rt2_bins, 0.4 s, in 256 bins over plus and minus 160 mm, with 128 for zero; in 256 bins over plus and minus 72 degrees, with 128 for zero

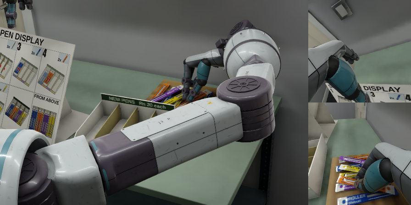R 775 -481 50, -37 34 -87, 71 71 -2, 0, tips 21 46 154, 26 62 154, 8 54 90. L 783 6 321, 0 0 -100, -100 0 0, 119, tips 22 14 152, 30 -130 154, 6 -130 154. Base. Camera -589 -543 852, 85 10 -52, 9 -99 -5

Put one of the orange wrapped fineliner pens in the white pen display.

0 128 128 122 128 128 128 255 128 128 128 128 128 128 128 128 128 128 128 128 128 128 128 0 128 128 128 128 128 128 128 128 128 128 128 128
